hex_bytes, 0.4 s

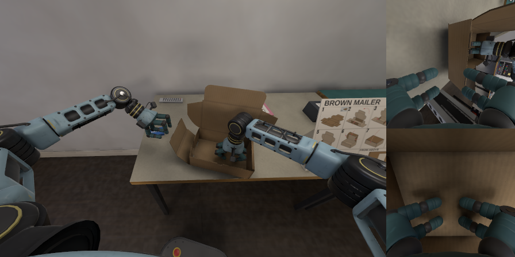R 167 557 347, 0 100 0, -97 0 26, 25, tips 19 -21 109, 19 21 109, -19 21 109, -19 -21 109. L -110 436 391, 71 68 -17, 66 -73 -18, 38, tips 19 27 112, 19 -27 112, -19 -27 112, -19 27 112. Base. Camera 553, 0 72 69, 100 0 0

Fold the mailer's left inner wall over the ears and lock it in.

800800800800800800BD88008008008008118048008127FF8007F07F97FA6AC9E474C7E0807A80800800800800800800800800800800800800800800800
